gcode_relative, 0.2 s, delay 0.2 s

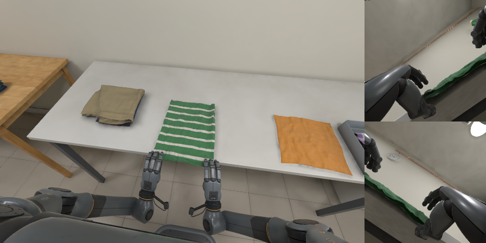R 417 -56 795, 98 14 -11, 11 2 99, 52, tips 16 13 124, 27 81 125, 6 81 125, -16 81 121. L 417 158 800, 99 -6 -10, -10 2 -99, 53, tips 16 -12 124, 27 -81 125, 6 -81 125, -16 -82 121. Base. Head 9 52. Camera 125 12 1464, 61 9 -78, 15 -99 0

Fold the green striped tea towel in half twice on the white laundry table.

T1 G91 G1 X0.0 Y0.0 Z0.0 A0.0 B0.0 C0.0 S72.7
T1 M100 (index) 0.3 1.1 0.1
T1 M100 (ring) -0.3 1.0 0.1
T2 G91 G1 X0.0 Y0.0 Z0.0 A0.0 B0.0 C0.0 S71.9
